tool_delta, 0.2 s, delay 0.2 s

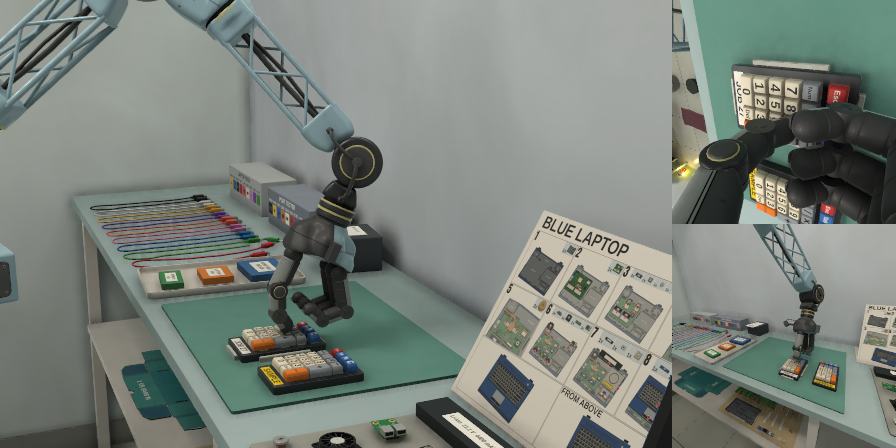R -81 507 1433, -41 90 -14, 85 43 29, 0, tips 0 0 175, 30 14 132, 0 15 132, -30 14 132. Camera 561, 0 24 97, 100 1 0

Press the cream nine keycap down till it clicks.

R500498494500500500500t500501502i500500500m500500500r500501500
